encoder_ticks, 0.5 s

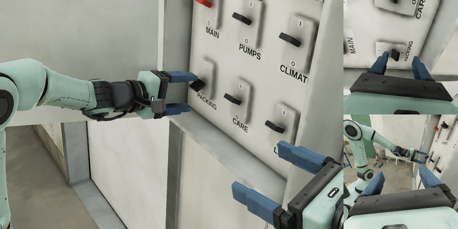R joints 17 6 16 91 62 98 63, 316 -78 1272, -18 98 -7, 95 19 24, 94. L joints 74 -26 46 124 124 36 -41, 441 305 1198, 99 0 -17, -17 0 -99, 66. Torso joints 315. Camera -78 -437 1653, 47 73 -49, 85 -53 3
2243,2114,2231,3084,2755,3158,2761,94,2887,1755,2568,3459,3458,2458,1586,66,315

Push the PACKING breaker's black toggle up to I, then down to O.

2243,2114,2231,3084,2755,3158,2761,94,2773,1580,2307,3601,3263,2576,1742,94,315
